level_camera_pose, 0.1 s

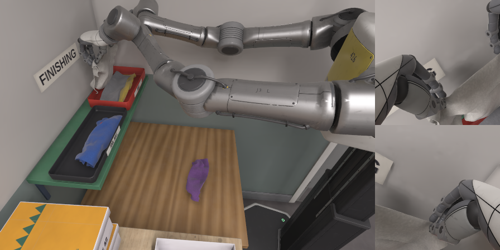R -323 368 936, -40 91 5, -87 -40 30, 0, tips 18 46 133, 25 62 136, 6 61 135, -11 56 131. L -335 368 771, -26 95 19, 92 30 -24, 0, tips 18 -45 134, 24 -60 136, 7 -60 135, -11 -54 132. Base. Camera 885, 3 66 75, 100 -4 0
R419592484460591505413460530000t500500500i500500500m500500500r500500500 L416592443474595519592530476000t500500500i500500500m500500500r500500500 B500500500

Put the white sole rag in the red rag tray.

R422594484465594504411466531000t501513495i499491496m500495498 L419594443480596519594524475000t501485494i498511496m500505498
